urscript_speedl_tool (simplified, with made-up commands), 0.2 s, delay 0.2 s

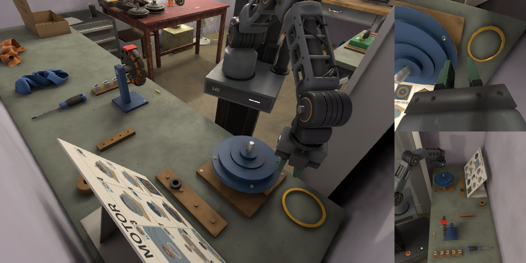R 255 425 340, 2 100 5, 92 0 -40, 28. Base. Camera 547, 4 68 73, 100 -5 0

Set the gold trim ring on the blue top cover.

speedl(in_tool([-0.040, 0.070, 0.019, -0.18, 0.41, 1.01]), a=5)
rq_move(179)
set_base([0.000, 0.000, 0.00])
